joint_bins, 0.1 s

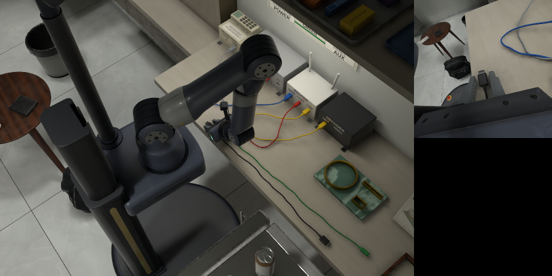R joints 22 65 120 -113 -49 -6, 283 76 17, -7 77 -63, 100 9 -1, 29. Torso joints 536. Camera -165 -816 1418, 24 51 -83, 84 -54 -9

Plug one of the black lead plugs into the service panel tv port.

128 128 128 127 128 129 0 128
